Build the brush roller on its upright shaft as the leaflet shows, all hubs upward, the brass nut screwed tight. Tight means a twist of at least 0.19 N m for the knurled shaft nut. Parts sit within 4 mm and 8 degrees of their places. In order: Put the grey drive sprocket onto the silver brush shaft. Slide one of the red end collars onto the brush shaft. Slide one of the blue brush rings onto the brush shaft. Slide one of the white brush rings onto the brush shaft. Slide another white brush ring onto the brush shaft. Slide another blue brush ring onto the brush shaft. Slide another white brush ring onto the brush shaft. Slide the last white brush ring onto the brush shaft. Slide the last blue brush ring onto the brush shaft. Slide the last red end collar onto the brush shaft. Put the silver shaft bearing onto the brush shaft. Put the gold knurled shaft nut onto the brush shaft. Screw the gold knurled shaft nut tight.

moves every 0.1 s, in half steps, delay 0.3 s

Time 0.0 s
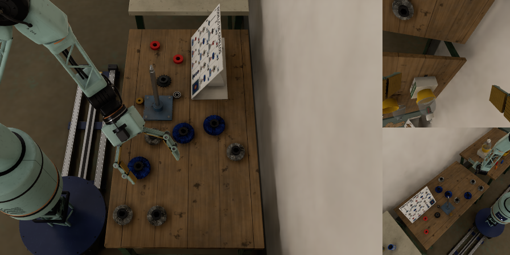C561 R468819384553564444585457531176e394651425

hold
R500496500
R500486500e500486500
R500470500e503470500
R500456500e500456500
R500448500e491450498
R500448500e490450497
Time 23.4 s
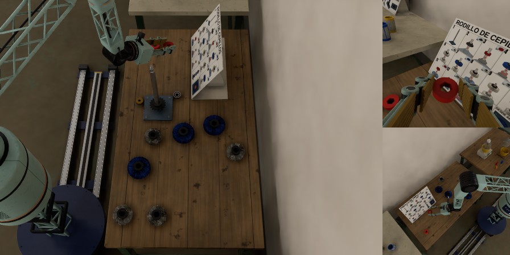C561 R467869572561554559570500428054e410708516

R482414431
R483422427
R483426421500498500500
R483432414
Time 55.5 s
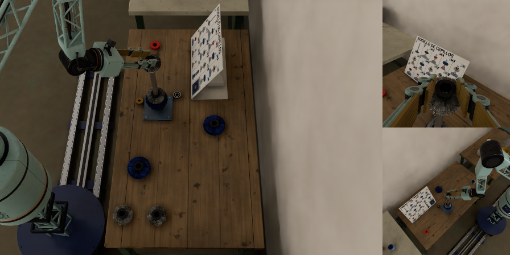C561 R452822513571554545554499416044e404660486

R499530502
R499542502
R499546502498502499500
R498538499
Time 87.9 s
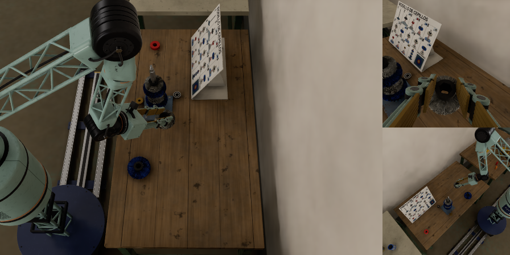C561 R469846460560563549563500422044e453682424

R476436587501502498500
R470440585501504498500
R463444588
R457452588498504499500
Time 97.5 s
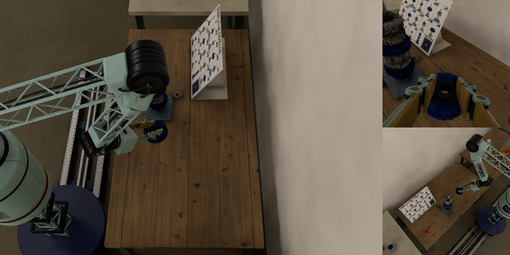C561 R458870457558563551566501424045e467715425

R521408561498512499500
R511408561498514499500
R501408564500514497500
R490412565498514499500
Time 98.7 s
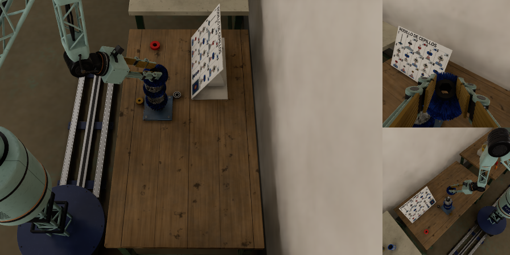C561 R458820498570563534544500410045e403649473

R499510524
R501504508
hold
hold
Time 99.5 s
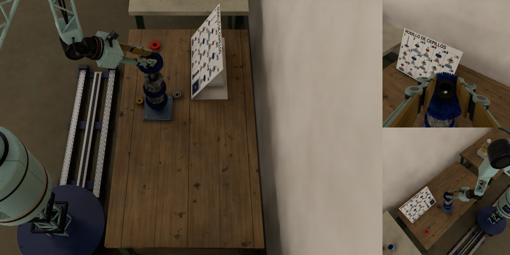C561 R453822514571563532541500409045e392651486

R498538499
R500528500
R500524500
R500524500
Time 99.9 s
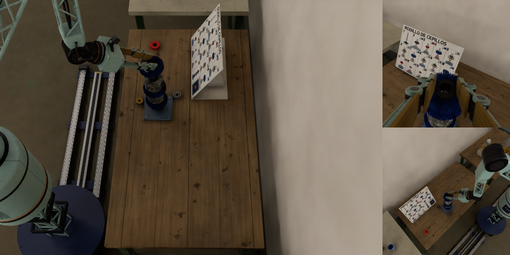C561 R453830514571562532541500409045e397659492

R500526500
R498528499
R498532499
R500534500
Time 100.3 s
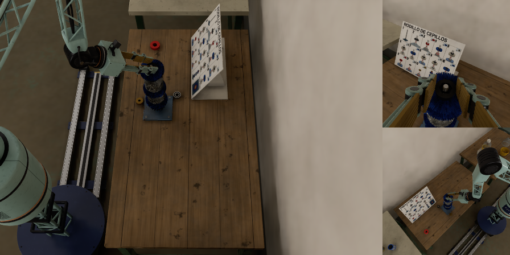C561 R453835514571562532541500409045e400665495

R500526500
R500516500500500500517
R500506500
R500502500
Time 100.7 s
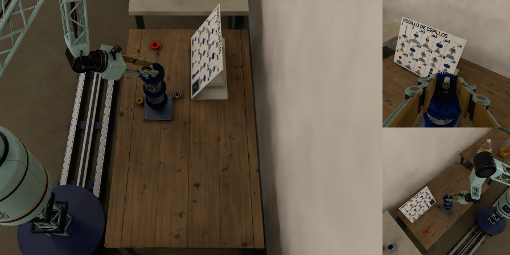C561 R453842514571562532541500409045e403673499

hold
hold
hold
hold
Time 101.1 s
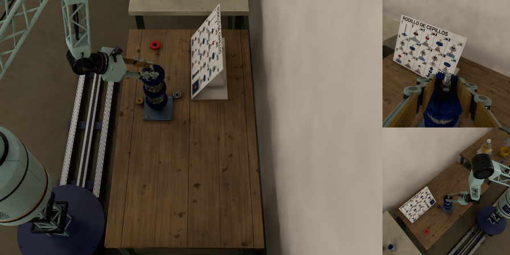C561 R453844514572562532541500409055e404675500

hold
R484494495500500500516
R463488489
R436484494498498499500
R418484508498496499500
R412492533500492497500
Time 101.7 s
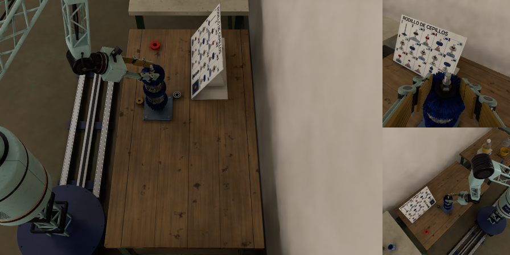C561 R452844513571562532541500409062e404675501

R419502556501490498500
R439518579501486498500
R456528593501484498500
R474538596501482498500
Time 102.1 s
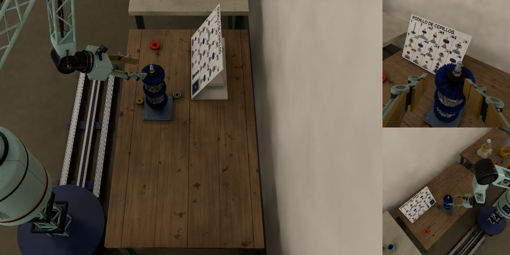C561 R436841515570562535544500410078e392674508

R489546600501480498500
R501550597501478498500
R509554593504478498500
R516556591506480499500
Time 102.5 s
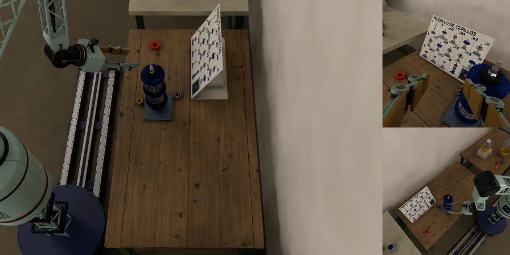C561 R426846533568560542553500415078e381680520

R520558589504478501500
R524560587503478500500
R527562584503478500500
R528562585503480500500
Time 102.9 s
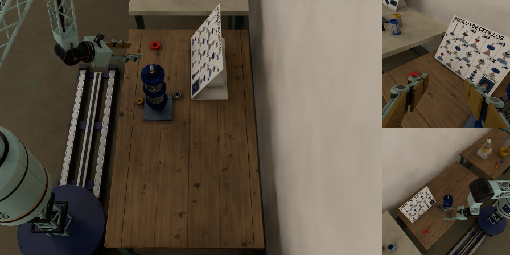C561 R428857553563558551563499423078e383691526

R529564580504480501500
R529566580504480501500
R529566580504480501500
R526564581503480500500
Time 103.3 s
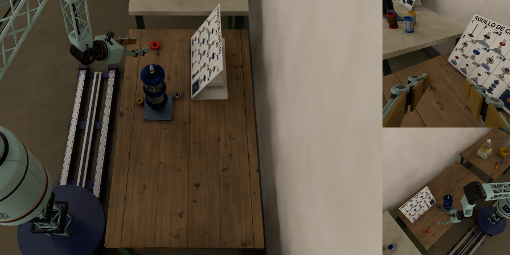C561 R433870571557557559573498431078e389704528

R525564579503482500500
R523566578502482501500
R521566581503484502500
R517562579504484501500
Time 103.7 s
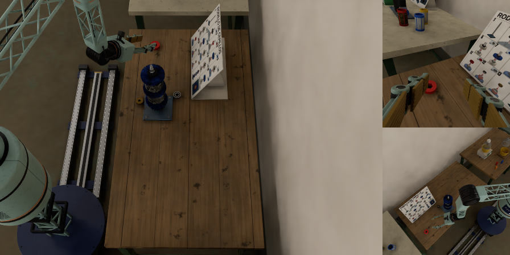C561 R439884589550555567580499441078e395720530

R511558574503486500500
R506546558
R502532540500494500500
R501514521
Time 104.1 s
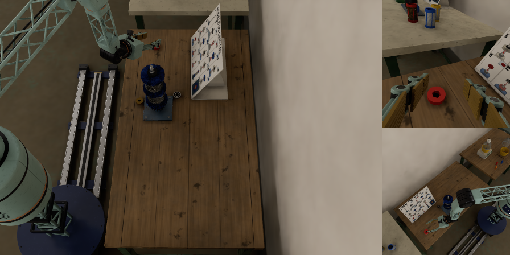C561 R443898606543554572586500449078e399735532

hold
hold
hold
R501520498
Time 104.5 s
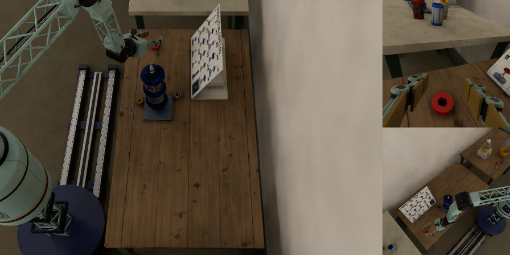C561 R444905616540553574588499453078e398744534

R501538498502500501500
R501558498
R500564500
R498554499
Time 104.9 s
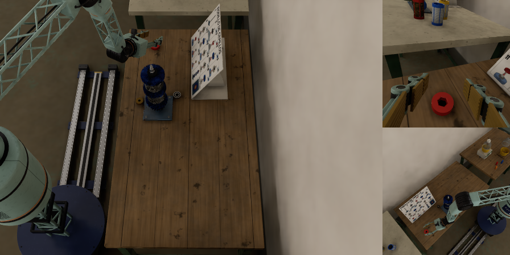C561 R444906616540554574588499453078e399745533

R498534499
R500512497
R500506500
hold
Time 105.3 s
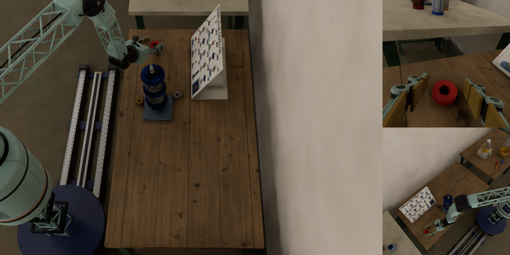C561 R444919616540553575588500453078e399758534

R500500500500500500467
hold
hold
hold
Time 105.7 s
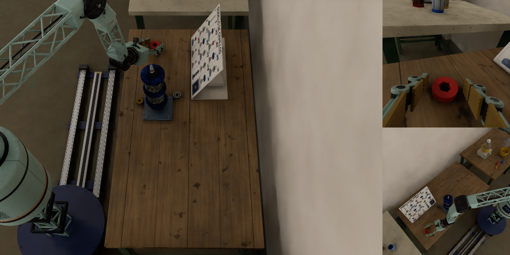C561 R444920616540553575588500453078e399760534

hold
hold
hold
hold
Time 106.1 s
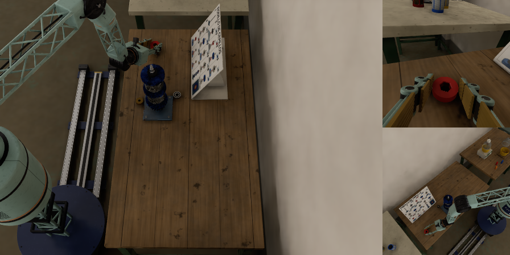C561 R444920615540553575588500453055e399760534

R500484497
R500466493
R501442478
R504426462499502502500
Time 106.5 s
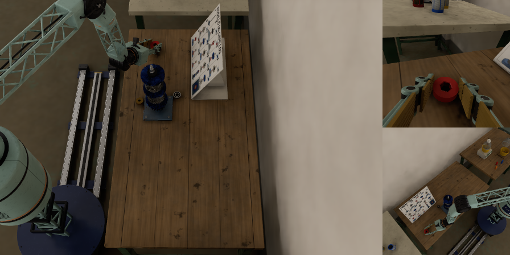C561 R444920615540553575588500453054e399760534

R506416446499504502500
R506414439499506502500
R507414435500506500500
R508416428500508500500
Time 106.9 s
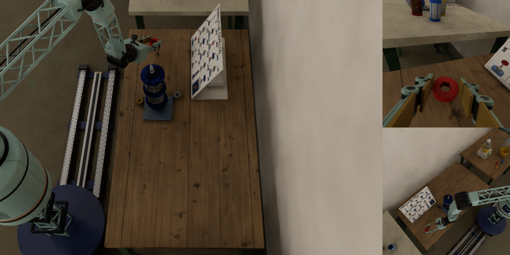C561 R445907609540553574588500452054e401748532

R509418426501508498500
R509420426500510500500
R508420428500512500500
R508420428498512499500
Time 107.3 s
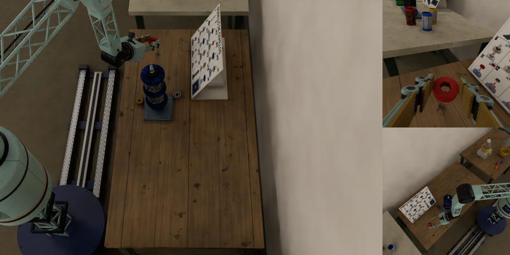C561 R446889595544554572585501448054e404728527

R509418426500512497500
R509418426500514500500
R508418428501514498500
R508420428498514499500
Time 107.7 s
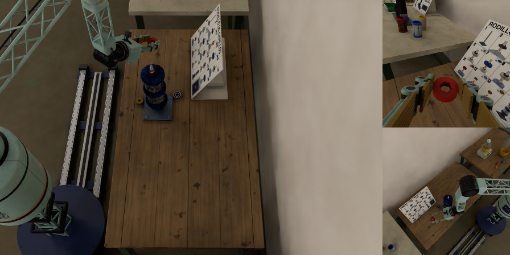C561 R447872579549554569581500442054e405711521

R507420425498516499500
R507422422500516500500
R508424420501516498500
R511428417501514498500
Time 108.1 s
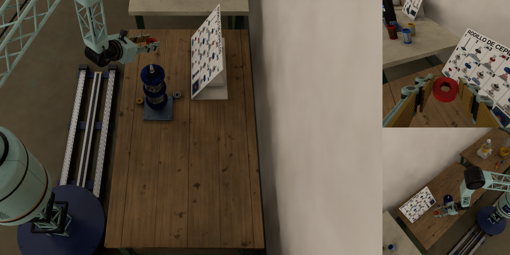C561 R449855563555554564576500435054e405694513

R509432413500514497500
R508436410498512499500
R509444406498512499500
R510454402500510500500
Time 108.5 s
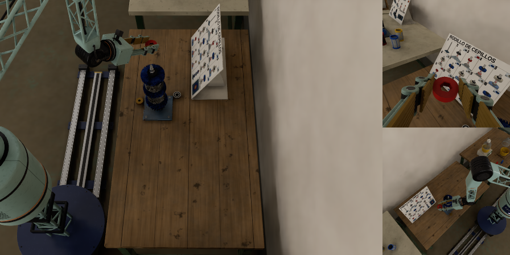C561 R450839546561553559569501428054e403678503

R509470403501508498500
R508484410501506498500
R507498432
R505508454500504500500
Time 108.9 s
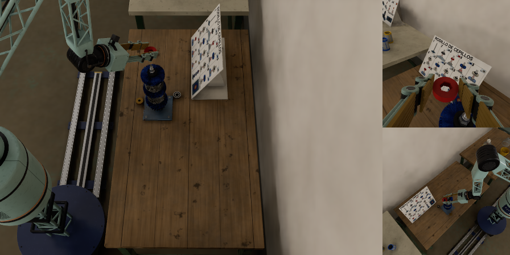C561 R451828526564554554564501423054e405666491

R503510477
hold
hold
hold
